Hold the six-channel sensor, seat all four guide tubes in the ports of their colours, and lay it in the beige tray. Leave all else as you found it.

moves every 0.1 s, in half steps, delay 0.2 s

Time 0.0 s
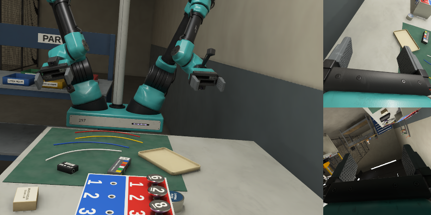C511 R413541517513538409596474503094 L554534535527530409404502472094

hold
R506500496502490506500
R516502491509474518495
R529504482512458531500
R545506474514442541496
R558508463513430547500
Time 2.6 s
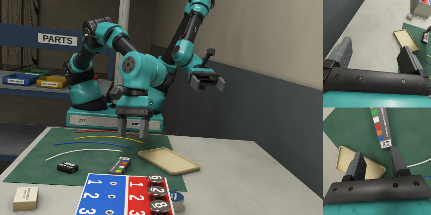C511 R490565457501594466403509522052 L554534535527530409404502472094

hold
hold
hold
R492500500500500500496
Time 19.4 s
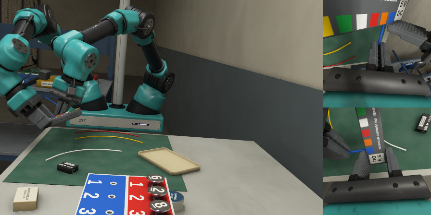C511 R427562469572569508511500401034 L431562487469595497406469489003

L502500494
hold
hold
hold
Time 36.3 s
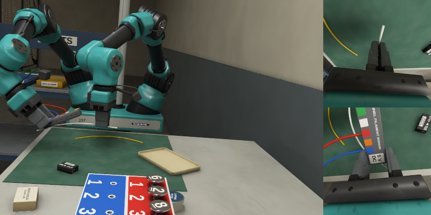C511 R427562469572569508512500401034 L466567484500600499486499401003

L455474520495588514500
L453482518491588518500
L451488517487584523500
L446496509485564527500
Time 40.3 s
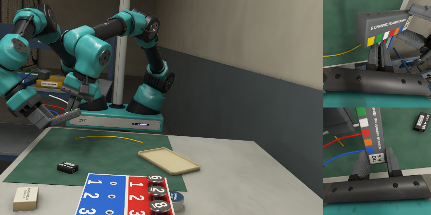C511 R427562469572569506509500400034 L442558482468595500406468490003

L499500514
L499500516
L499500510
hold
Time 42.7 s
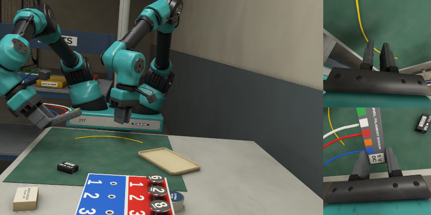C511 R427562469572569508512500401034 L480570508495600499445497416016

L510534507
L502516502
hold
hold
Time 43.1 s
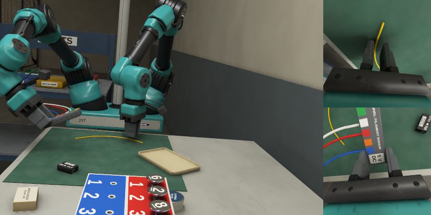C511 R427562469572569508511500401034 L487581513500600500462500408016

L500502500
L498506502
L498512502
L498514502
L498512502
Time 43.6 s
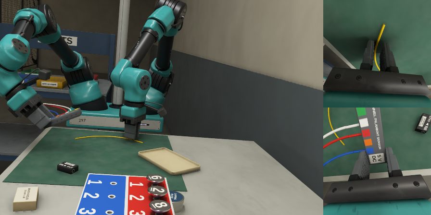C511 R427562469572569508512500401034 L487582513500600500462500408016

L498508502
L500504500
hold
L500502500500502500484
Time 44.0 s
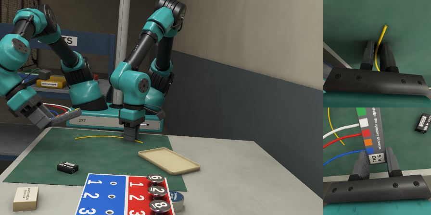C511 R427562469572569508511500401034 L487585513500600500462500408016

hold
hold
hold
hold
hold
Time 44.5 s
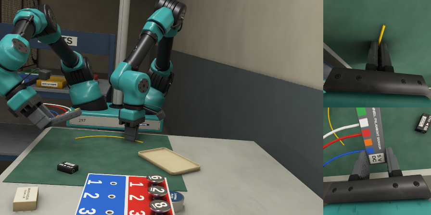C511 R427562469572569508512500401034 L487585513500600500461500408004

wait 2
L500488500
L498470498
L490442497
L478418493500508500500
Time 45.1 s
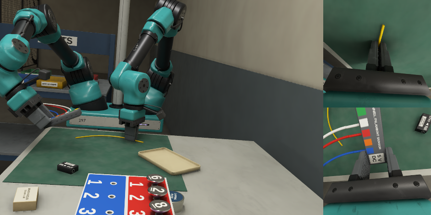C511 R427562469572569508512500401034 L487584513500600500461500408003

L455406486500536500500
L437408477500564502500
L422424472498580508500
L416444466495586516500
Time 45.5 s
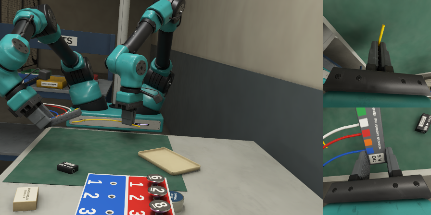C511 R427562469572569508512500401034 L482568511500600500450500413003

L412462461491586524500
L412474457487578529500
L415490450488556531500
L425502444492530530500
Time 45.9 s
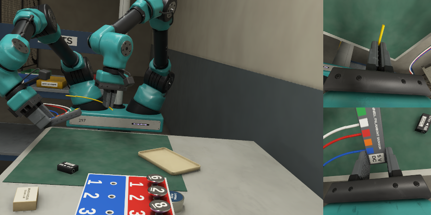C511 R427562469572569508512500401034 L464554504488599499409489460003

L451510450495512520500
L478512463
L495508482500498502500
L500504494
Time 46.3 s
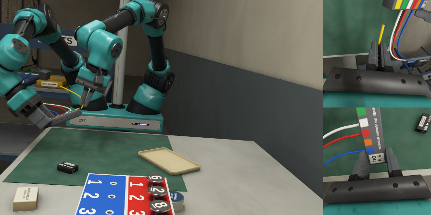C511 R427562469572569508511500401034 L448553492469595498406469489003

hold
hold
L500502500
hold
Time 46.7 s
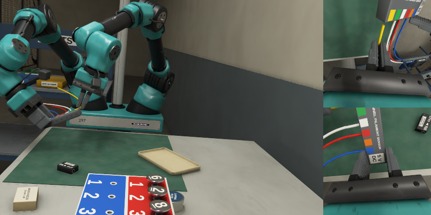C511 R427562469572569508511500401034 L447554490468595498406468488003

hold
hold
L502500496
L502500492
L502500492
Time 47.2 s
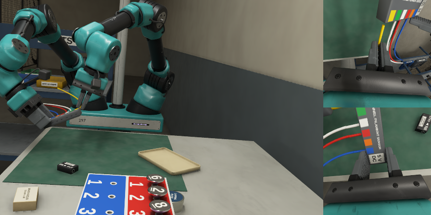C511 R427562469572569508511500401034 L447555490468595498406468488003

L500500492
L499500490
L502500492
L502500494
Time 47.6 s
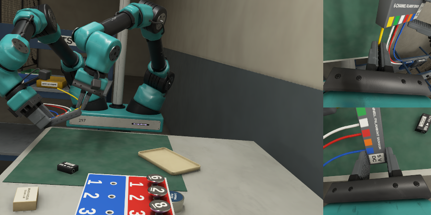C511 R427562469572569508511500401034 L448555488468595498406468488003

hold
hold
hold
L502498492500502502500
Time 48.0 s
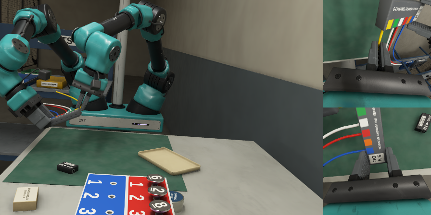C511 R427562469572569508511500401034 L448555487468595498406468488003

L503498486502504502500
L503500482502504500500
L503500482
L503498482498502500500
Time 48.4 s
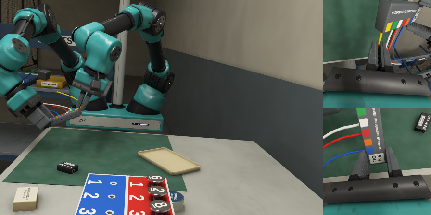C511 R427562469572569507510500400034 L448554485468595500406468489003

L503498484498502500500
L503500488
L503502490
L501502490
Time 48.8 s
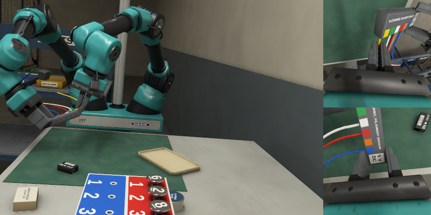C511 R427562469572569506509500400034 L449554483468595501406468491003

hold
L500498492
L500498496
L498500504496496500500
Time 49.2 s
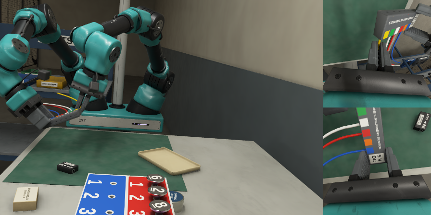C511 R427562469572569506508500400034 L449555482468595501406468491003

L497500512494492500500
L497500516
L499500518
hold
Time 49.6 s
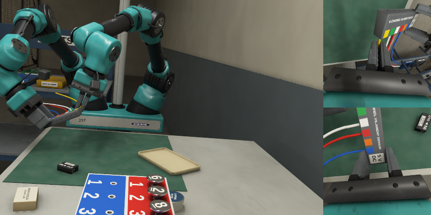C511 R427562469572569508511500401034 L448555484468595498406468488003

hold
L498500502
hold
hold
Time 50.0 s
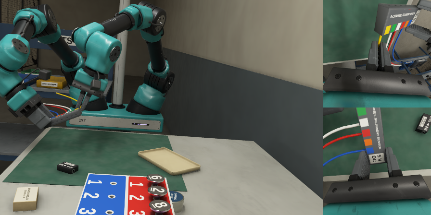C511 R427562470572569509512500401034 L448555486468595497406468488003

L500500500500500500510
hold
hold
hold
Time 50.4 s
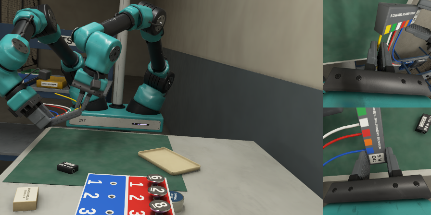C511 R427562470572569509512500401034 L448555486468595497406468488006

L502498502
L506488506
L517476509500500500517
L539464518496498496500
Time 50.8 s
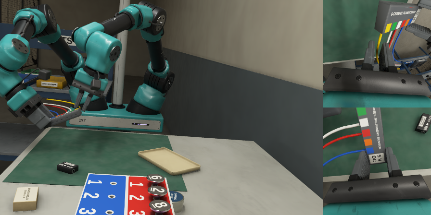C511 R427562469572569508511500401034 L448555486468595497406468488013

R502500500 L566460529492496492500
R514500501500504504500 L590460535483494485500
R532500502501510510500 L608466536475490479500
R558498505499518520500 L618472538473490477500
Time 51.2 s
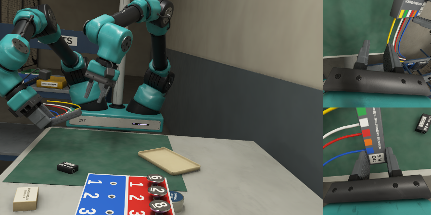C511 R428563469572569508511500401034 L459547491472596492405471488030

R578500506500526530500 L618478536473492477500
R592498505500534536500 L612482534477492481500
R596494507502540540500 L604486533479492483500
R603488509506544536500 L606488532481492483500
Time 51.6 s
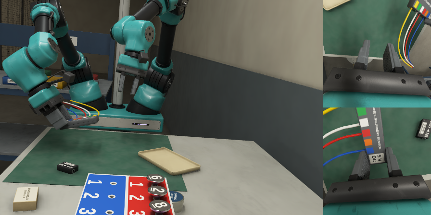C511 R442563471559580498495501400034 L484541500489595471402485486030

R609484508505546528500 L608490534481494485500
R617482510505548520500 L616492536481494485500
R621480510503548510500 L618492538483494487500
R623482510500548502500 L618492536485494489500
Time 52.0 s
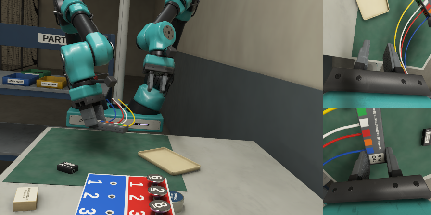C511 R465560473535593486462500408034 L508538508503590458402494482030

R625488511500548498500 L622494538487494489500
R621508512498542498500 L614496536489496491500
R611536510498530500500 L596496531490498493500
R591560509500518500500 L575498524494498494500
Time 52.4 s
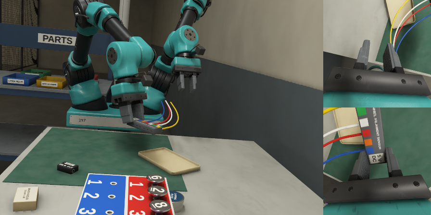C511 R492557475526593476431500427034 L534537517513585449403501478030

R558578507 L553500515496498496500
R532574502 L530498508
R514554501
R502530502
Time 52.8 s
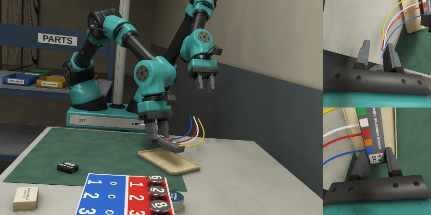C511 R509571477522594473424500436034 L549536522516582445403503476030

R500512500
hold
hold
hold
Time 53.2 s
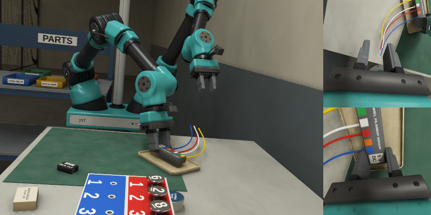C511 R510577477523593473424500435034 L549536522516582445403504476030

hold
R500504500
R500508500
R500512500
R500512500
R500510500
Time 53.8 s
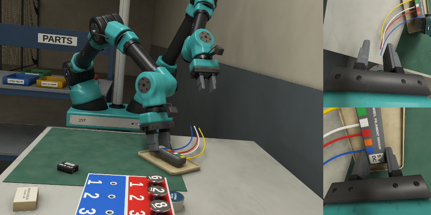C511 R510578477523594473424500435034 L549536522516582445403504476030

R500508500
R500508500
R500500500
hold
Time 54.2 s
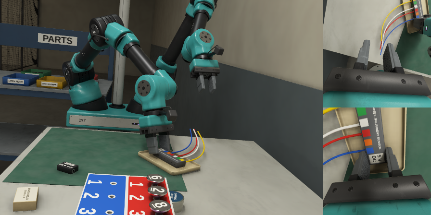C511 R510580477523593473424500435034 L549536522516582445403504476030

hold
hold
hold
hold
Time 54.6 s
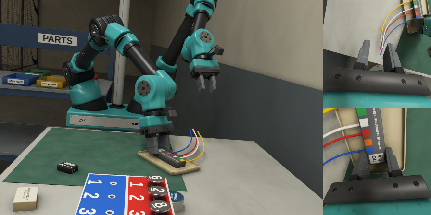C511 R510580477523593473424500435034 L549536522516582445403504476030

hold
hold
hold
hold
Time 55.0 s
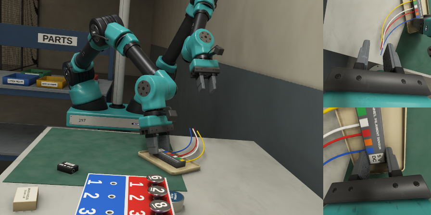C511 R510580477523593473424500435034 L549536522516582445403504476030

hold
hold
R500500500500500500511
hold
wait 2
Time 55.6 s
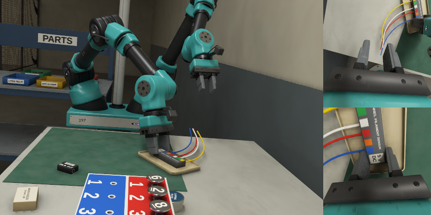C511 R510580477523593473424500435039 L549536522516582445403504476030

R498496502
R498486502
R498470502500500500503
R494454506
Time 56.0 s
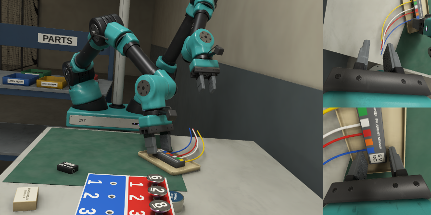C511 R510579477523593473424500435045 L549536522516582445403504476030

R489438517500500500512
R481424527
R478422533
R476434535
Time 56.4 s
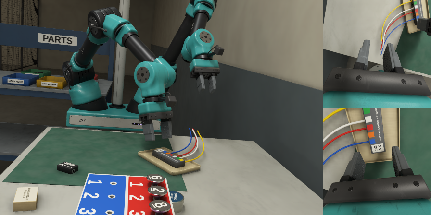C511 R508568480523593473424500435060 L549536522516582445403504476030

R479454529
R487470519
R493482510
hold
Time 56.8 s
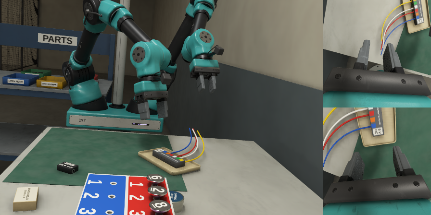C511 R503555487523593472424500435060 L549536522516582445403504476030

hold
hold
hold
hold
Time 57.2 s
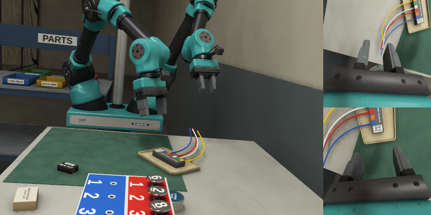C511 R503553488523593473424500435060 L549536522516582445403504476030

hold
hold
hold
hold
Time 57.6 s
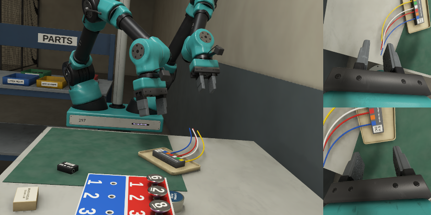C511 R503553488523593473424500435060 L549536522516582445403504476030

hold
hold
hold
hold
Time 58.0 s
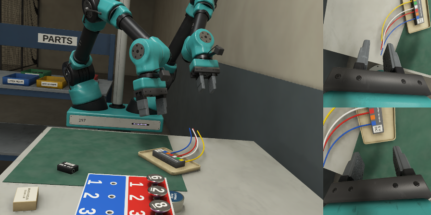C511 R503553488523593473424500435060 L549536522516582445403504476030

done
